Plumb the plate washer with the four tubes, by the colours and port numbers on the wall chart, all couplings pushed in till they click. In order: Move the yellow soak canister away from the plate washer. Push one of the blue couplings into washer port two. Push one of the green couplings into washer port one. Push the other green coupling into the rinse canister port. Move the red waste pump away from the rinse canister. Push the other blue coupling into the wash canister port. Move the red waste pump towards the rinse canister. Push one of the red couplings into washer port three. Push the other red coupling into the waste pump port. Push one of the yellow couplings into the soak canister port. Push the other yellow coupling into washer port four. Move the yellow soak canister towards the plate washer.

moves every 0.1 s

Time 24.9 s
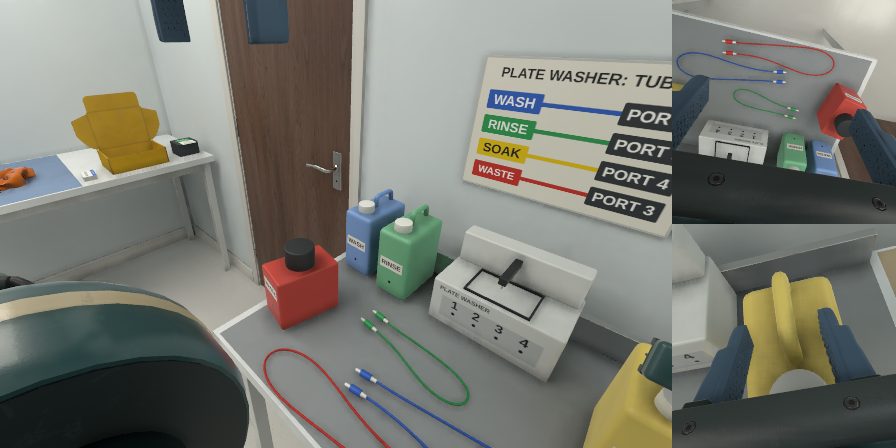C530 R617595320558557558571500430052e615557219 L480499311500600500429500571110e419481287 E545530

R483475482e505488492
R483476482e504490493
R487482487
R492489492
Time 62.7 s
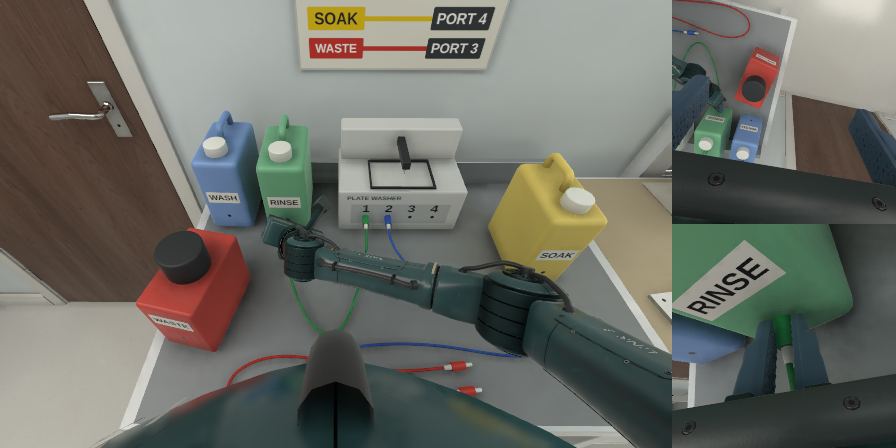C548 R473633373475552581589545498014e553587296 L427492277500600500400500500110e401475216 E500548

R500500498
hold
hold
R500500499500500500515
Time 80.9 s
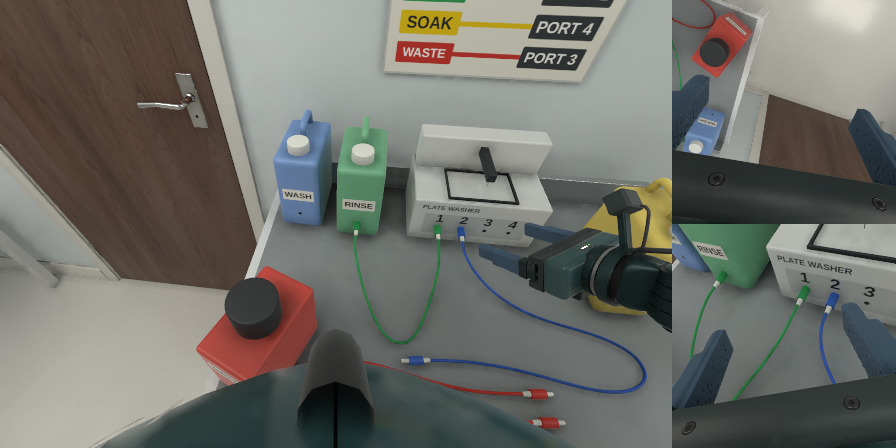C548 R566599334461550577589501545082e634540241 L427493277500600500400500500110e401475216 E500548

R485502508507489505460
R478504508506486505460
R472506507505484504460
R468509500503482503500
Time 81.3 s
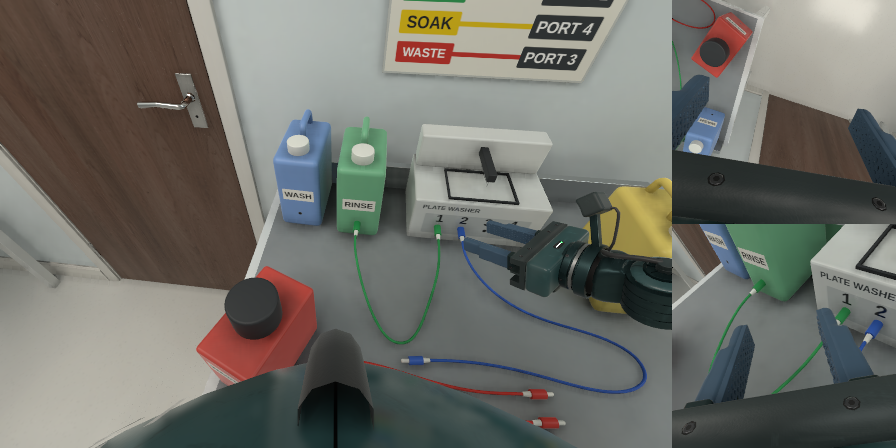C548 R555601337441540570577502563046e633545247 L427493277500600500400500500110e401475216 E500548

R468512492501481502500
R471513483500481501500
R474514475499482500500
R478515468499482499500
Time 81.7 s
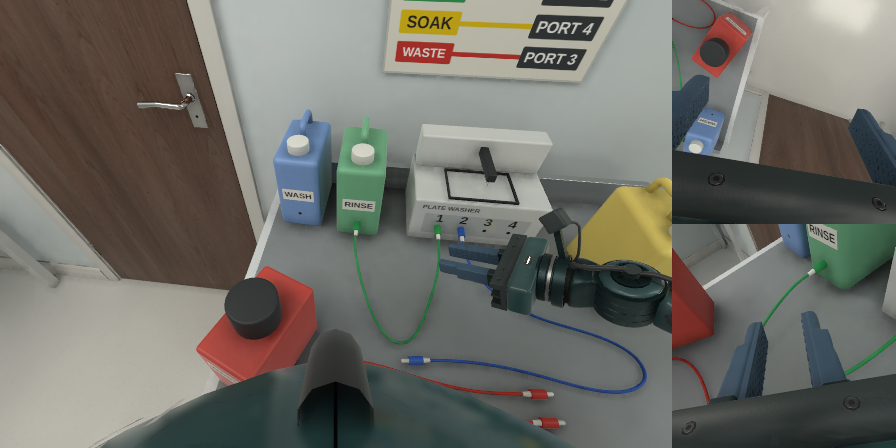C548 R543607328424540551557503582028e631554250 L427493277500600500400500500110e401475216 E500548

R482517464499481497500
R488518464498481496500
R493519465498482495500
R499521468498483493500
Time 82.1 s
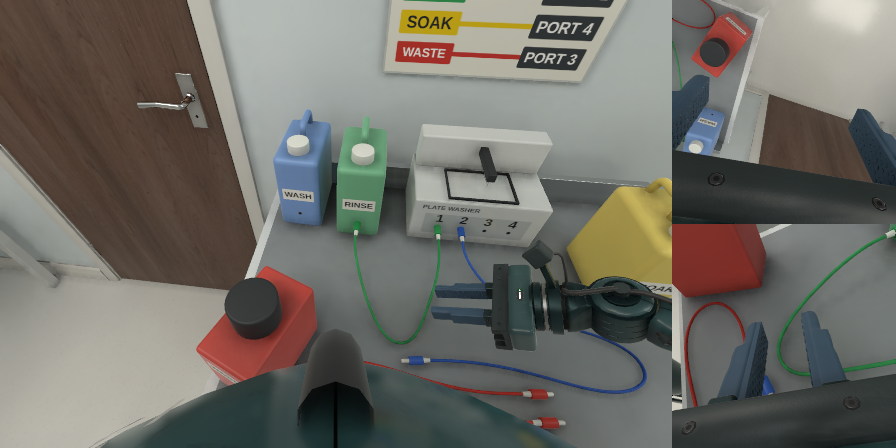C548 R538615313416546527532503595028e631555250 L427493277500600500400500500110e401475216 E500548

R503521473498484491500
R506520479498486488500
R507520484498487486500
R508519489499488485500
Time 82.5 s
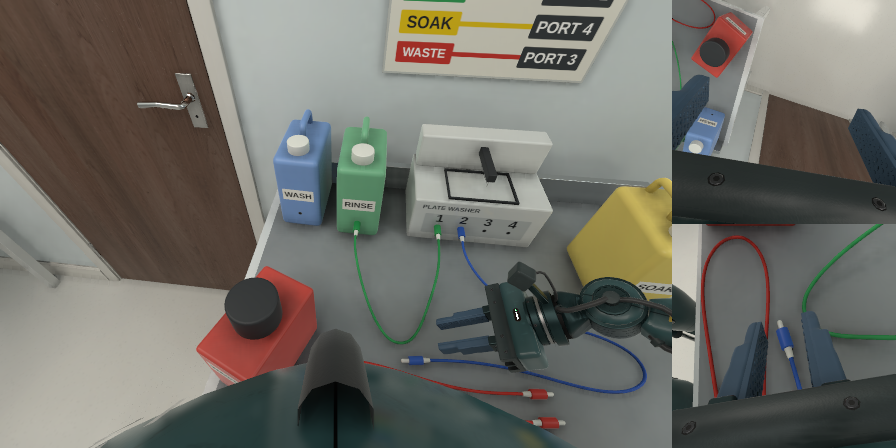C548 R541624304422562508512501599028e631555252 L427493277500600500400500500110e401475216 E500548

R508517493500490485500
R506515496500492485500
R504514497500493487500
R502510499500495491500
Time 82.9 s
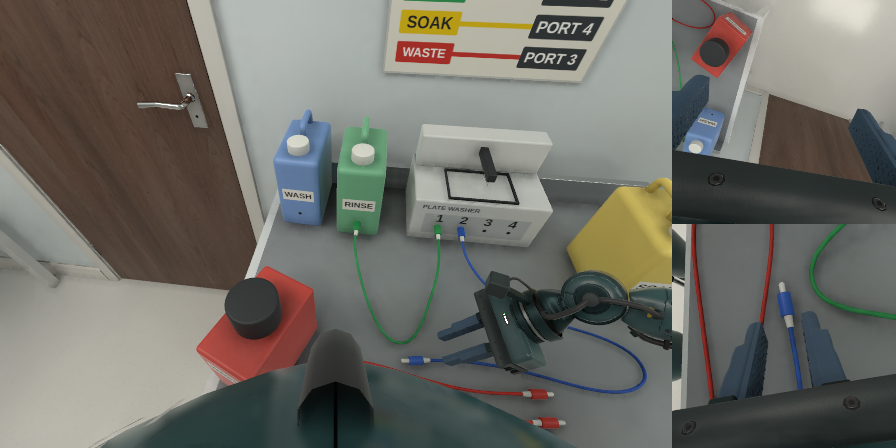C548 R543631302436577499500500600028e629557257 L427493277500600500400500500110e401475216 E500548

R501507500500497494500
hold
R500501500
hold
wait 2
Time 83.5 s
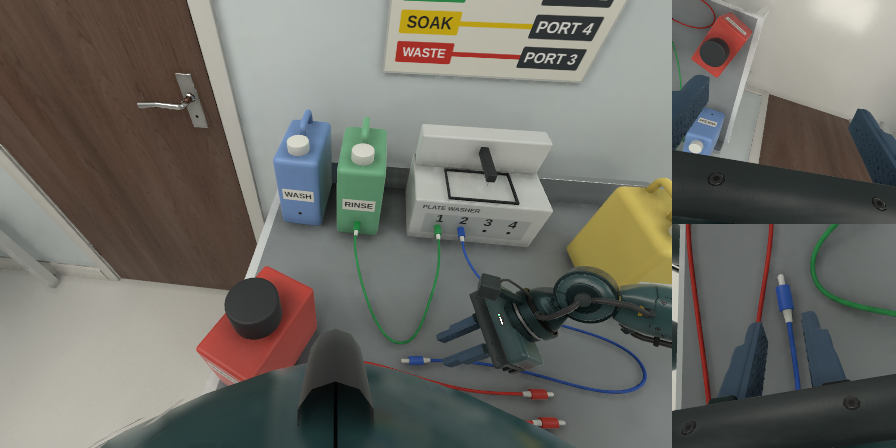C548 R543632302439579499498500600028e629558258 L427493277500600500400500500110e401475216 E500548

R496504500500500500495
R491508500
R486514501
R483518502
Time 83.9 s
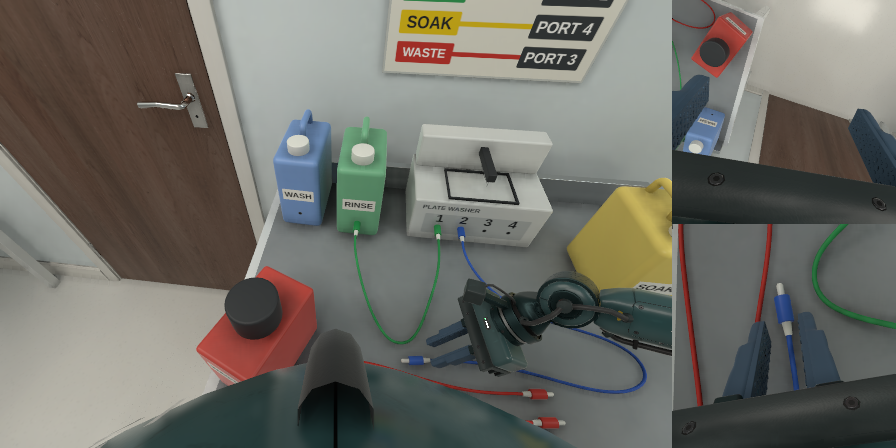C548 R539637303439579498498501600023e627561261 L427493277500600500400500500110e401475216 E500548

R484518501
R488515500
R494510500
R498506500
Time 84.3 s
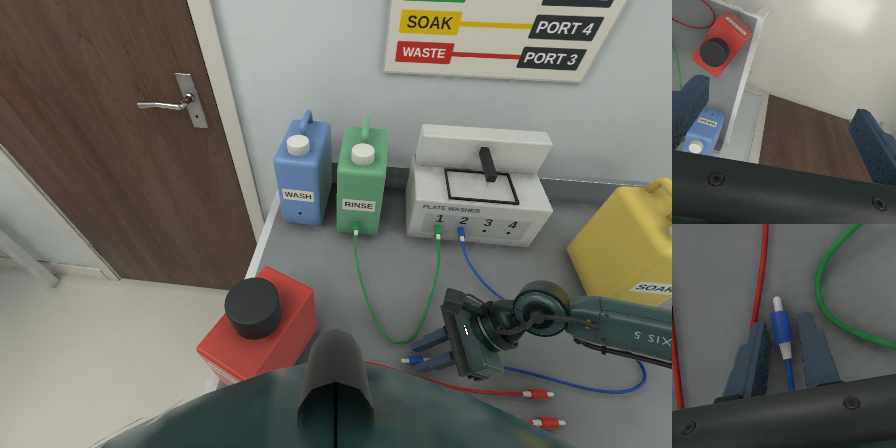C548 R534642303439579498498500600023e623566264 L427493277500600500400500500110e401475216 E500548

hold
hold
R500500500500500500477
hold
